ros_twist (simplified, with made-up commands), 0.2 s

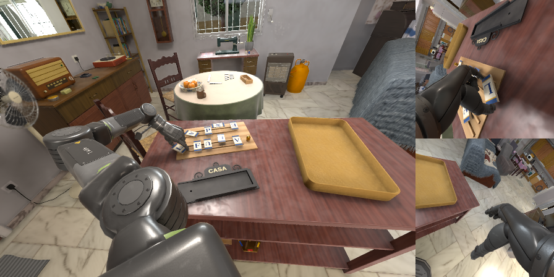R 461 -100 1187, 0 0 -100, 100 0 0, 96, tips 15 -12 123, 21 106 124, 4 106 125, -13 107 122, -28 104 102. L 183 662 827, 22 13 -97, -59 80 -2, 47, tips 15 -7 124, 14 -93 125, 6 -44 72, -10 -40 64, -21 -39 58. Base. Head 62 38. Camera 75 78 1340, 32 70 -64, 88 -47 -8

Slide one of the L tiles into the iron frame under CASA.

right_twist: {linear: {x: 0.000, y: 0.000, z: 0.000}, angular: {x: 0.00, y: 0.00, z: 0.00}}
right_gripper: {position: 0.096}
right_thumb: {thumb_x: 0.000, thumb_y: 0.000, thumb_z: 0.000}
right_index: {index_x: 0.000, index_y: 0.000, index_z: 0.000}
right_middle: {middle_x: 0.000, middle_y: 0.000, middle_z: 0.000}
right_ring: {ring_x: 0.000, ring_y: 0.000, ring_z: 0.000}
right_little: {little_x: 0.000, little_y: 0.000, little_z: 0.000}
left_twist: {linear: {x: 0.001, y: 0.000, z: 0.033}, angular: {x: 0.00, y: 0.00, z: 0.00}}
left_gripper: {position: 0.032}
left_thumb: {thumb_x: 0.000, thumb_y: 0.000, thumb_z: 0.000}
left_index: {index_x: 0.000, index_y: 0.000, index_z: 0.000}
left_middle: {middle_x: 0.000, middle_y: 0.000, middle_z: -0.012}
left_ring: {ring_x: 0.000, ring_y: 0.000, ring_z: -0.012}
left_little: {little_x: 0.002, little_y: 0.000, little_z: -0.012}
cmd_vel: {linear: {x: 0.000, y: 0.000}, angular: {z: 0.00}}
head: {pan: 0.00, tilt: 0.00}
